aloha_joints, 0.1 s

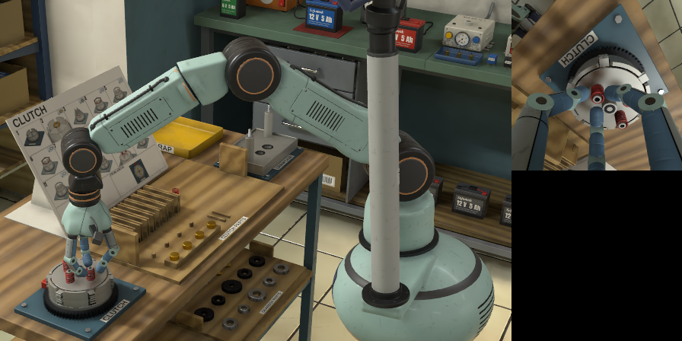R joints -40 44 72 -5 60 21, 461 398 100, 0 -1 -100, 93 37 0, 23, tips 0 -19 147, 17 10 146, -17 10 146. Torso joints 293. Base. Camera -476 1502 1049, 41 -79 -46, -88 -47 3
[-0.704, 0.771, 1.248, -0.090, 1.041, 0.363, 0.16, 0.000, -0.019, 0.147, 0.017, 0.010, 0.146, -0.017, 0.010, 0.146, 0.293, 0.000, 0.000, 0.000]

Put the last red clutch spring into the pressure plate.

[-0.686, 0.730, 1.272, -0.087, 1.056, 0.368, 0.16, 0.000, -0.019, 0.147, 0.016, 0.010, 0.147, -0.017, 0.010, 0.146, 0.293, 0.000, 0.000, 0.000]
